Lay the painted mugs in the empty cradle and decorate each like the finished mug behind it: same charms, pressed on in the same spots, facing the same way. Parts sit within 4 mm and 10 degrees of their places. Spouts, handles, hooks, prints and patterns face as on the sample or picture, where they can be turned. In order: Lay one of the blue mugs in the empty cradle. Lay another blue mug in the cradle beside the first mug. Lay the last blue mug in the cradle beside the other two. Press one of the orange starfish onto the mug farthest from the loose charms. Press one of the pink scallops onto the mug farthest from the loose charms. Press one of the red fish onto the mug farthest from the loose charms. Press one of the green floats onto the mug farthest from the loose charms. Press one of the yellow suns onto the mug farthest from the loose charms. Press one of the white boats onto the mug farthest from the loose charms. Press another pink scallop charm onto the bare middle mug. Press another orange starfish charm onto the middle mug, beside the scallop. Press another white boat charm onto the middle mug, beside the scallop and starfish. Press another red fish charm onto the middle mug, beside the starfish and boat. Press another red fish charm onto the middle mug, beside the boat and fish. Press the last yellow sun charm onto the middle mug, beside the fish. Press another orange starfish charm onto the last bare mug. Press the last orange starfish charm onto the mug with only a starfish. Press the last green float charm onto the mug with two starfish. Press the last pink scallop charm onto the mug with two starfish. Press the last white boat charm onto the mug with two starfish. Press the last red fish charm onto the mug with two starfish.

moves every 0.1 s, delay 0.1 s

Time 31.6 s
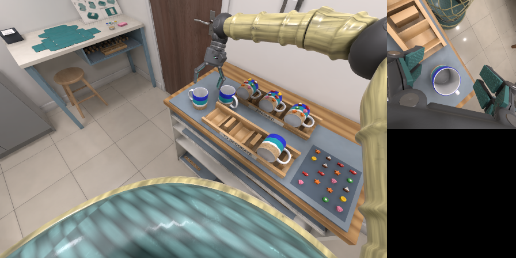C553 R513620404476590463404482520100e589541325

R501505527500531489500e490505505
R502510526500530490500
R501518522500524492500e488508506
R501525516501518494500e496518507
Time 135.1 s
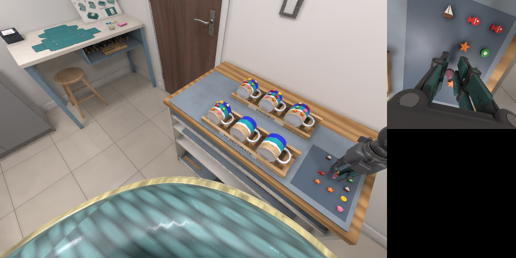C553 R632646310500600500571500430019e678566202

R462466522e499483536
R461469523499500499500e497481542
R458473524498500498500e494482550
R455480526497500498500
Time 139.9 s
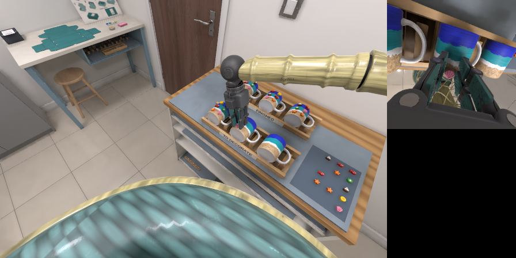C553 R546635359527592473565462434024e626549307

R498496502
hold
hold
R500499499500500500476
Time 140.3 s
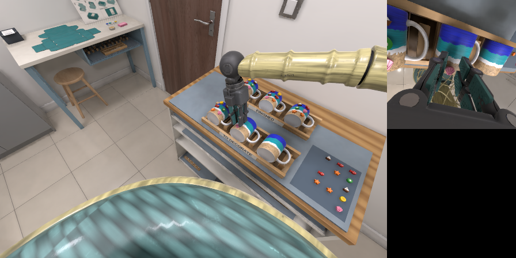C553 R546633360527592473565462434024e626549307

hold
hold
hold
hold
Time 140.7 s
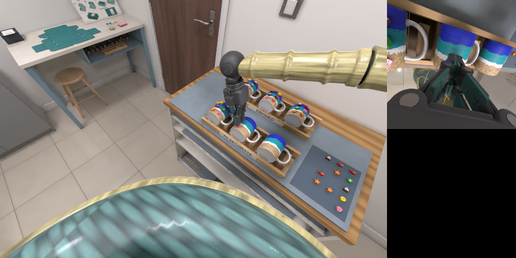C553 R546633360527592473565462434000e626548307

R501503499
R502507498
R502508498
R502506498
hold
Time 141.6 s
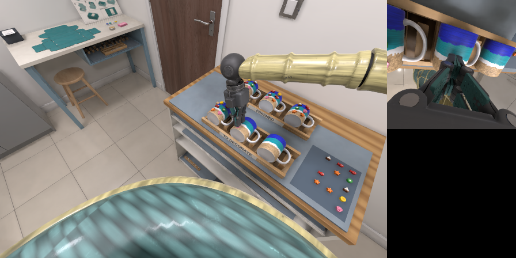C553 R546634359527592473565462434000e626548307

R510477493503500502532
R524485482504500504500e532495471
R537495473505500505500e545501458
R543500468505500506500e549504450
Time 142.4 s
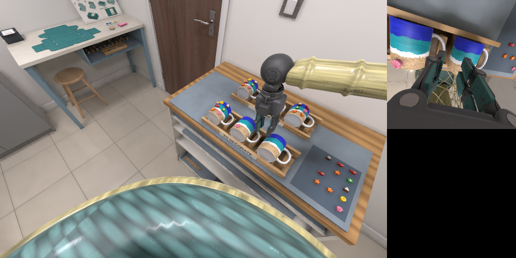C553 R572627341515598486569479431032e658548271

R542500468505500505500
R542500468505500505500e531513432
R542501468505500505500e528517429
R541506469504500505500e522518432
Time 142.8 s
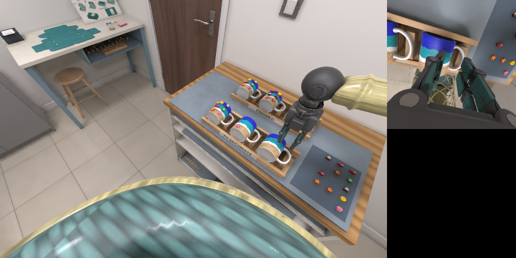C553 R590627327507600494571491430032e672553241

R540511469504500504500e517519433
R538519471503500503500
R536525473502500502500
R533533476
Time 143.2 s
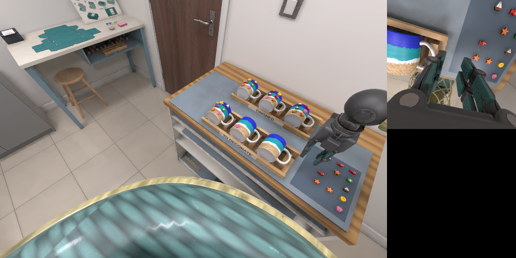C553 R608633314501600500571499430032e677562214

R529537478500500500500
R523535482
R518530486e501516478
R510522493
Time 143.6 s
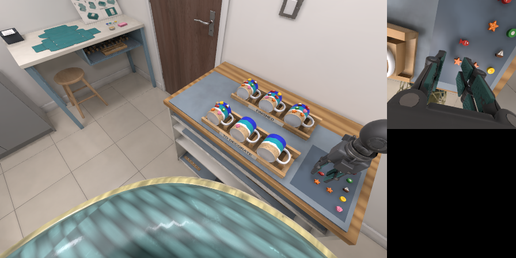C553 R619648305500600500571500430032e678569201

R503515498
R500506500
hold
hold
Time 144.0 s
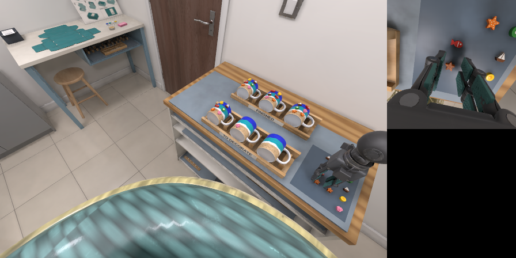C553 R621654304500600500571500430032e678571200

hold
hold
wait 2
R499500501
hold
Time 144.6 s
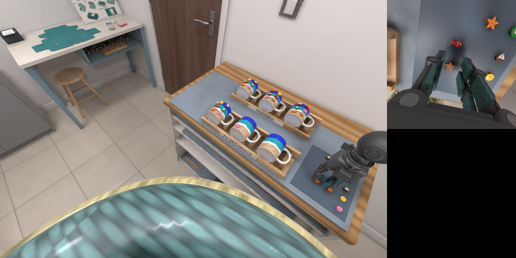C553 R621653304500600500571500430032e678571200

hold
hold
R501503503
R503508506
R503512505
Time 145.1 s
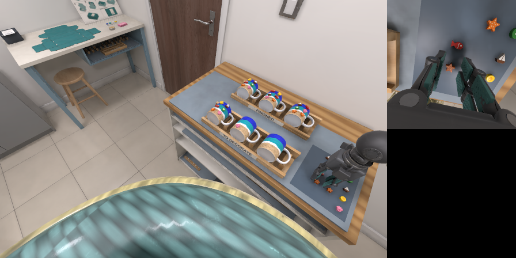C553 R622655305500600500571500430032e678571202

R501512502
R500507500
hold
R499501500500500500468
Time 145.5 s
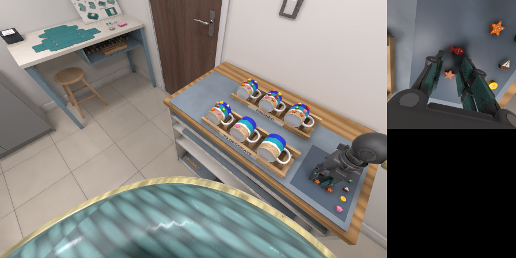C553 R622658306500600500571500430032e678572203

hold
hold
R499501500
R499498500
R499494500
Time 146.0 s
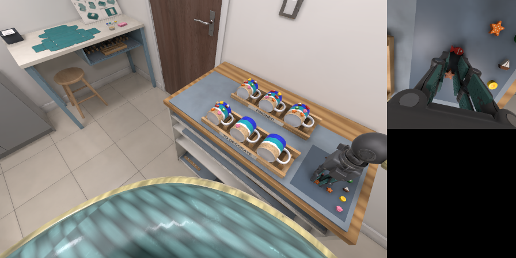C553 R622658306500600500571499430019e678572203

R497484502
R492474505
R485466510e500489512
R478461515
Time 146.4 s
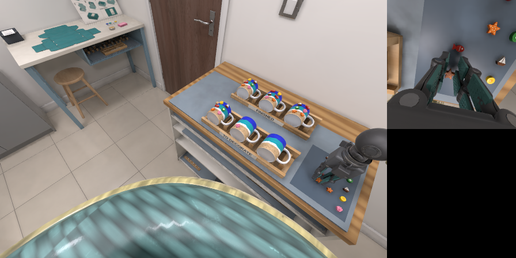C553 R620650307500600500571500430019e678568205

R473461518500500501500
R469463521501499502500
R465468523503500503500
R462475526505500504500e496490532
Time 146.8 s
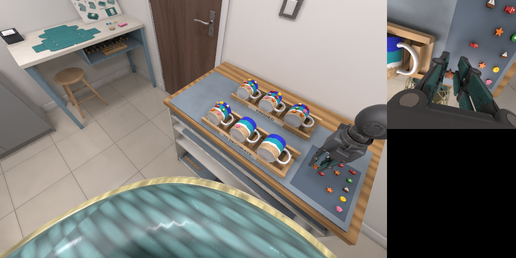C553 R608634315499600501571502430019e677560217

R459484528506500506500e496496532
R457492529507500508500e495500532
R456498530508500509500e495503531
R455500530509500509500e495507531
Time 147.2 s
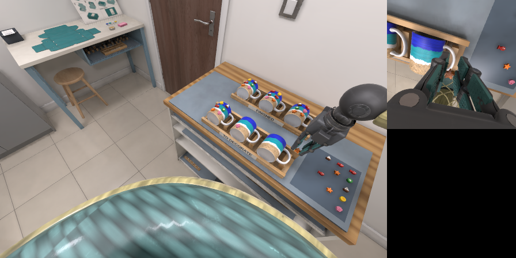C553 R590628327490599510570514430019e675559232

R455501531509500509500e494508532
R456502531510500509500e493510531
R457502530510500509500e493511529
R457502529509500509500e492512530
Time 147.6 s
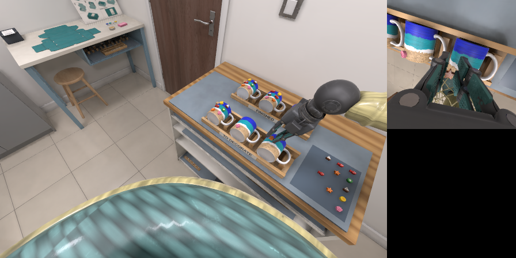C553 R571628340478595522568531433019e671562247

R463506525507500508500e492512527
R474513519505500505500e494515521
R486515512503500503500e496512513
R493512507e499510507
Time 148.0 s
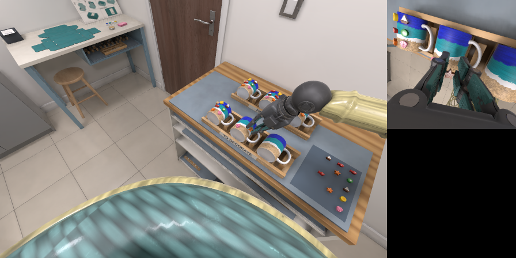C553 R557632349469590530564543436019e668567257

R498508503e499506503
R499503501
hold
R500499500
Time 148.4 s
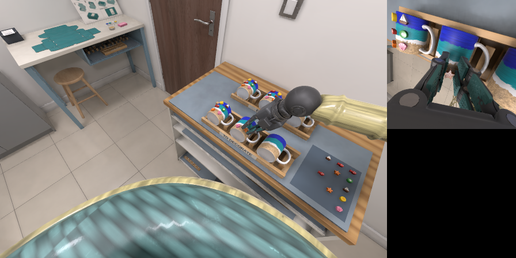C553 R556634351469590531564544437019e668568258

hold
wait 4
R500502502
R500505504
R499506503
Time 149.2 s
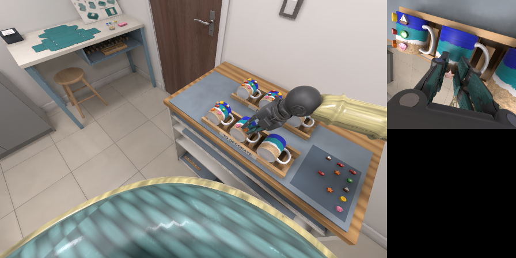C553 R556635351469590531564544437019e668569258

R498505502
hold
hold
R499501500500500500510
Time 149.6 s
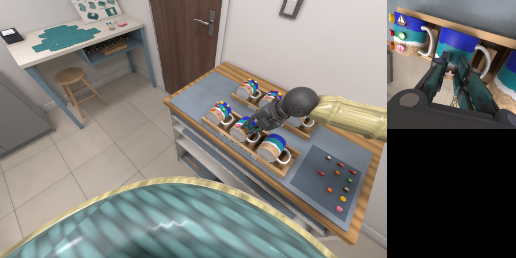C553 R556636352469590531564544437019e667569259

R500501500500500500505
hold
hold
hold
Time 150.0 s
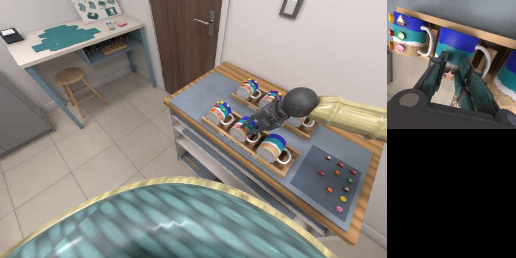C553 R556637352469590531564544437024e668569259

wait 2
R501494498
R502490497
R502491497
R500495499500500499476
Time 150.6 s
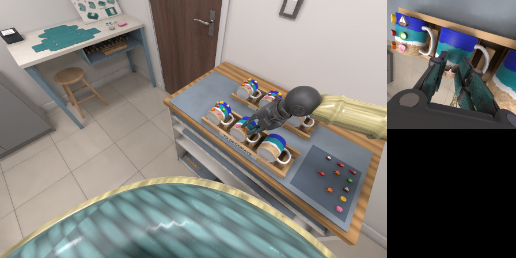C553 R557634351469590531564544437024e668568257

R499497501498500497500
R498499502496500496500
R497503502497500497500
R498507502
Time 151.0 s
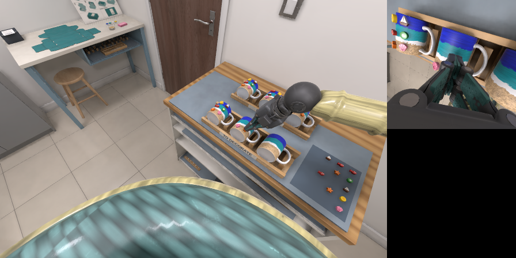C553 R556633351472592528566539435000e666565261

R498507502
R498506502
hold
hold
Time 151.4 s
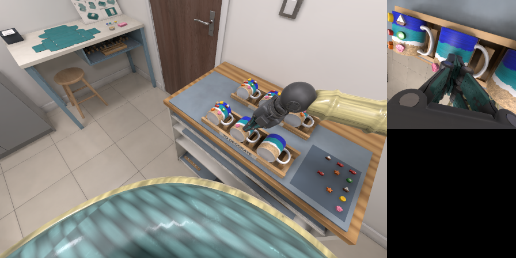C553 R556635352472592528566539435000e666566262

R500498499
R504489497e502495494
R513480493500500499500e506491484
R524477489498500497531e509488477
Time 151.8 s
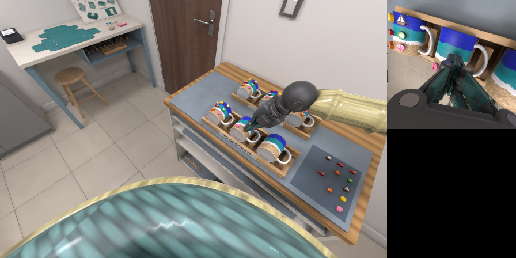C553 R557632351473592527566539435000e667564258

R539485487496500495500e510490472
R549495487494500494500e511492468
R554500487493500494500e510494468
R555500487492500493500e508496472
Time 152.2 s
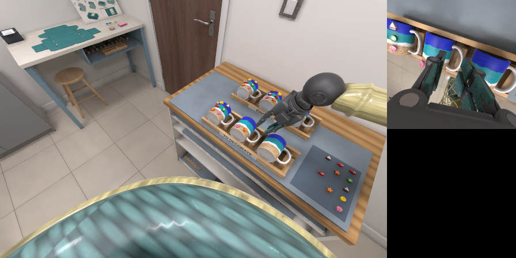C553 R575627346479595522568530433031e672560245

R555500487492500492500e507496474
R555501487493500492500e506496474
R555500486493500493500e505496475
R555501486493500493500e504497477
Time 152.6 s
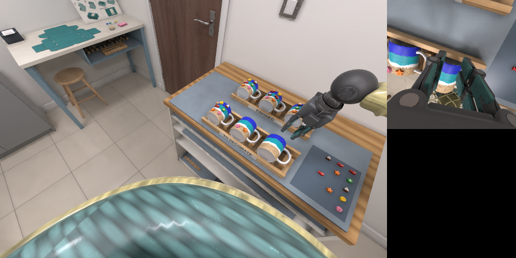C553 R598627340489599511571516431031e675559233

R555506487493500493500e504501479
R554512488494501494500
R551519488495500495500
R548526489497500496500
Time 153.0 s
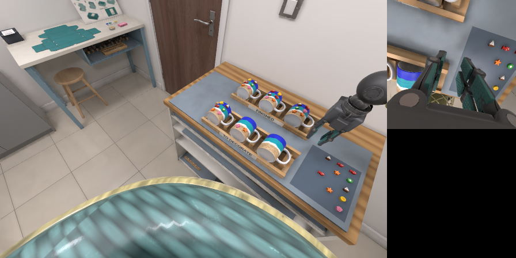C553 R622631335497600502571504430031e676561224

R544532490
R540536491499500498500
R534535492
R526531494e502515490
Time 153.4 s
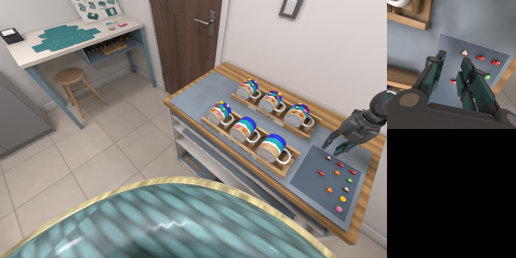C553 R640645331500600500571500430031e678566217

R514523496e501512495
R505515499e501507497
R501507501
R499502500
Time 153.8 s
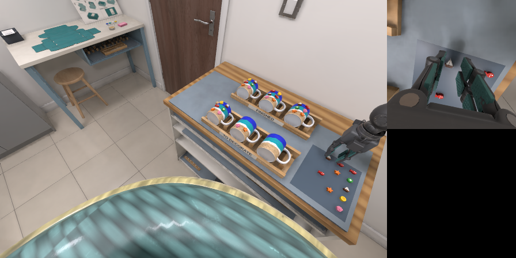C553 R646653329500600500571500430031e678570215

hold
hold
R501501503
R502503505500499500500
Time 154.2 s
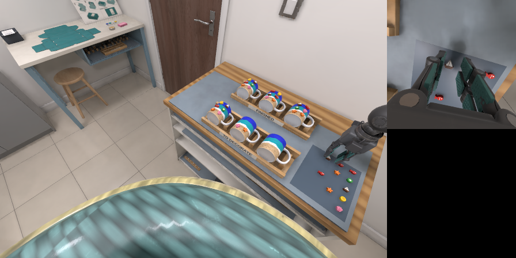C553 R646654329500600500571500430031e678570216

R503507506500498500500
R503510506
R501510504500499500500
R500507502
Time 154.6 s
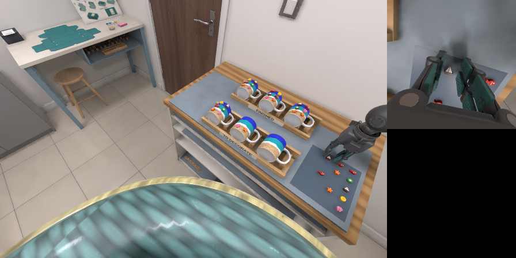C553 R647657332500600500573500431031e678571218

hold
R499501500
R499502500500500500469
hold
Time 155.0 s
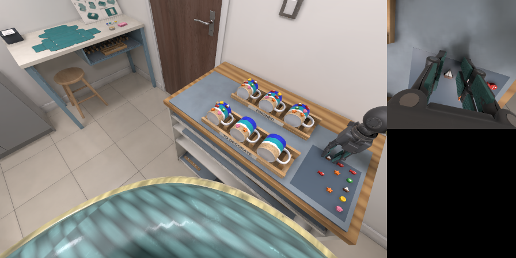C553 R647658332500600500573500432031e678571218

hold
R500501500
R500500500
R500496500
R499489501
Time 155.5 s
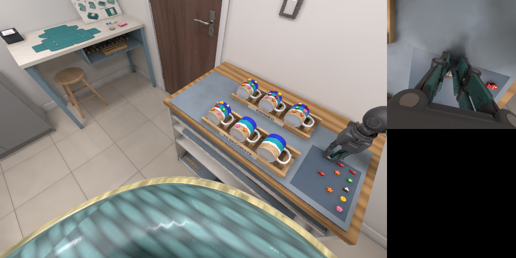C553 R647658332500600500573500431019e678571218

R493478502
R485469505
R477463508e498487510
R470460511e497487516
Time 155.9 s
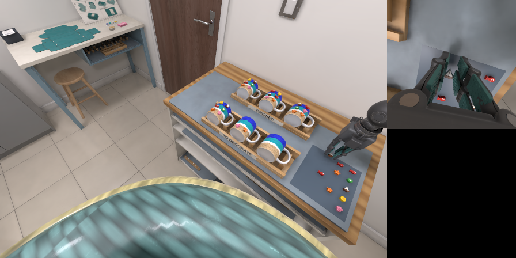C553 R643648333500600500573500431019e677566220

R465461513
R462465514499500499500
R458472515498500498500
R454479517497500497500
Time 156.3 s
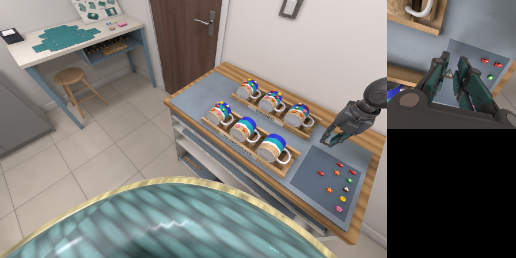C553 R628633339502600499573498432019e675559231

R451487519496501497500e486486548
R450494519495501496500e482489554
R450499518495500495500e479489555
R450500518495500495500e475489556
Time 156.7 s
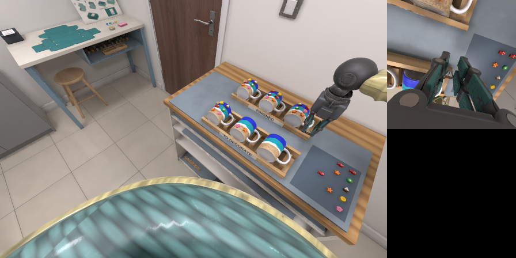C553 R607628346508599493572490431019e667553253

R450500518495500495500e473490554
R450500519495501495500e469492555
R449500518495501495500e466493554
R449500518495500495500
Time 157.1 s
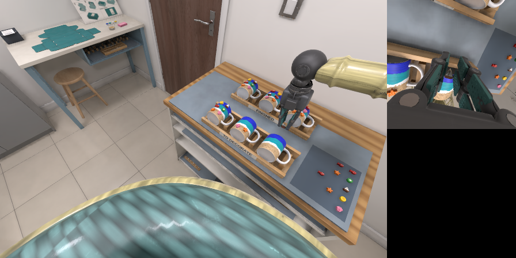C553 R586628354515598485570479432019e654549277

R450500518495500495500
R450500519496500495500
R451500518496500495500
R454502516496500496500e457500541
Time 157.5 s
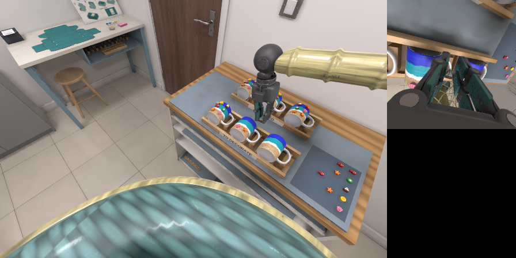C553 R564628362523595478568468434019e636546298

R467508511496501497500e469507530
R481515505498501498500e482510518
R494515499
R500510497
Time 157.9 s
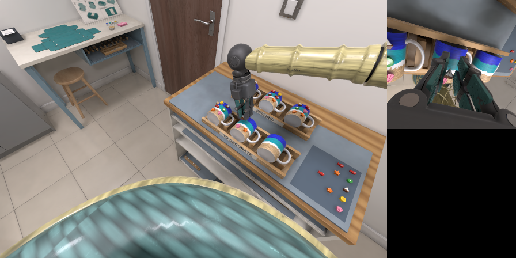C553 R551632366527592473566462435019e627549306

R501504498500500500500
hold
hold
hold
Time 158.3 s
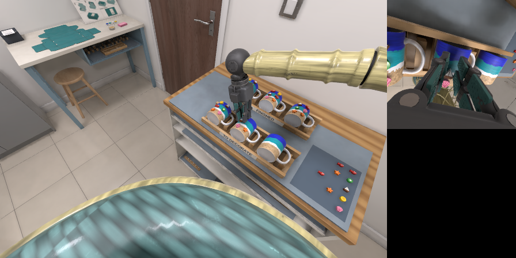C553 R552634365527592473566462435019e627549306

hold
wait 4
R501500500
hold
hold
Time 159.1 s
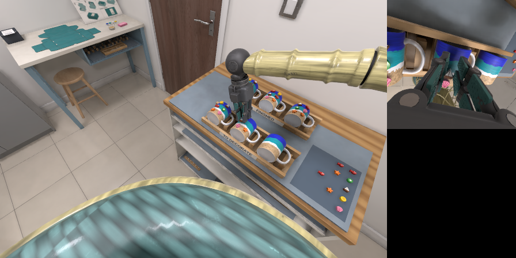C553 R552634365527592473566462435019e627549306

hold
R500503499500499500500
R501505499
R501506499499499500500
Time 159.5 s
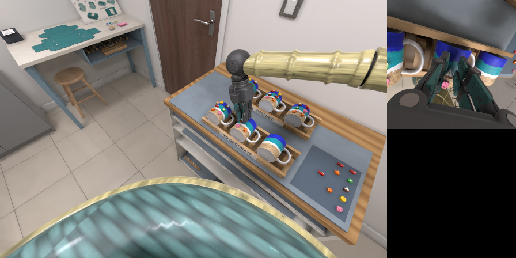C553 R552635365527592473566462436019e628550306

R501505499
hold
hold
R500500500
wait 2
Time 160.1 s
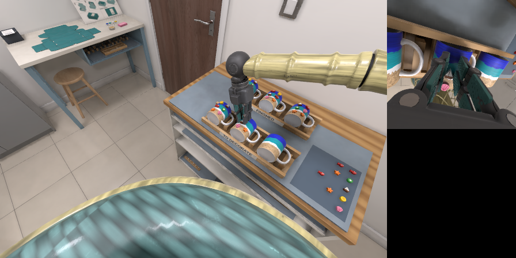C553 R553636365528592473567461436019e628551307

hold
R500500500500500500510
R500500500500500500505
hold
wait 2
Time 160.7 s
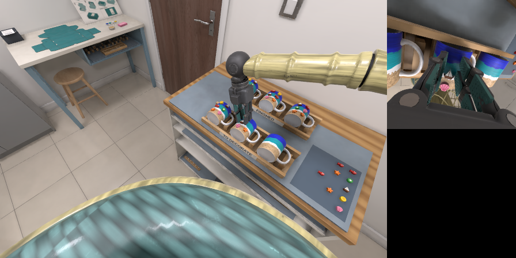C553 R553636365528592473567461436024e628551307

hold
R498495501
R497491502
R497491502
hold
